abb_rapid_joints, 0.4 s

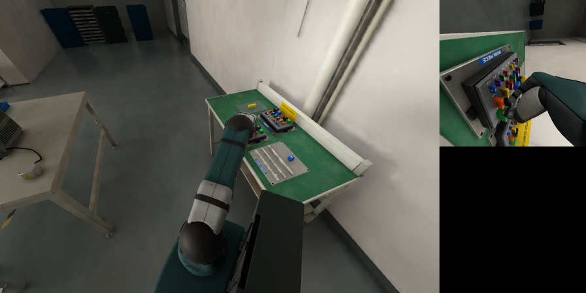R joints 88 64 69 -9 -59, 63 -784 890, -50 -50 -71, 70 -71 1, 7, tips 15 31 125, 16 62 126, 7 43 74. Torso joints 666. Base. Head -68 46. Camera -30 98 1618, 26 -64 -72, -93 -38 0
MoveAbsJ [88.3,64.4,68.5,-8.8,-58.6], vmax, fine, tool0;
g_MoveTo 6.6;
Set_thumb [14.8,31.2,124.6];
Set_index [15.7,62.2,125.7];
Set_middle [6.5,43.4,74.1];
Set_torso [665.5];
Set_base [0.0,0.0,0.0];
Set_head [-67.9,46.1];

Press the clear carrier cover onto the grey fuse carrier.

MoveAbsJ [88.2,61.1,71.1,-9.5,-61.5], vmax, fine, tool0;
g_MoveTo 20.0;
Set_thumb [14.8,22.2,124.6];
Set_index [14.7,71.1,125.7];
Set_middle [6.5,43.4,74.3];
Set_base [0.1,0.0,0.0];
Set_head [-67.7,46.0];
